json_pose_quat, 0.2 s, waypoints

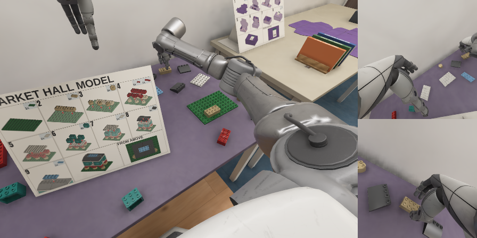R 842 -417 50, 0 0 -100, 99 -17 0, 43, tips 14 21 134, 26 80 135, 6 80 135, -11 44 71. L 680 -104 324, 0 0 -100, -100 0 0, 104, tips 9 10 133, 25 -112 135, 6 -113 135, -11 -113 131. Base. Camera 122 -44 535, 55 -35 -75, -54 -84 0
{"right": {"position": [0.842, -0.417, 0.050], "rotation": [0.000, 0.765, 0.644, -0.003], "gripper": 0.043, "thumb": [0.014, 0.021, 0.134], "index": [0.026, 0.080, 0.135], "middle": [0.006, 0.080, 0.135], "ring": [-0.011, 0.044, 0.071]}, "left": {"position": [0.680, -0.104, 0.324], "rotation": [0.000, -0.707, 0.707, 0.001], "gripper": 0.104, "thumb": [0.009, 0.010, 0.133], "index": [0.025, -0.112, 0.135], "middle": [0.006, -0.113, 0.135], "ring": [-0.011, -0.113, 0.131]}, "base": [0.000, 0.000, 0.000]}

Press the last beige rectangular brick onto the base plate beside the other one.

{"right": {"position": [0.842, -0.415, 0.035], "rotation": [-0.002, 0.765, 0.644, -0.004], "gripper": 0.042, "middle": [0.007, 0.080, 0.135], "ring": [-0.011, 0.044, 0.072]}, "base": [0.000, 0.000, -0.001]}
